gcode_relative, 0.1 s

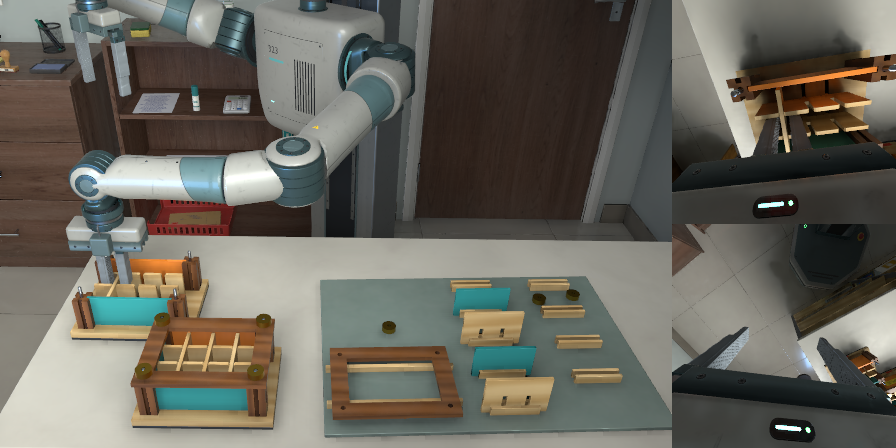R 453 -272 310, 0 0 -100, 0 100 0, 128. L 712 80 37, 1 0 -100, -62 79 0, 18. Base. Camera 1204 1005 801, -66 -53 -52, -63 77 1

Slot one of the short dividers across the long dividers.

T2 G91 G1 X0.0 Y0.2 Z1.1 A0.0 B0.0 C0.0 S18.3
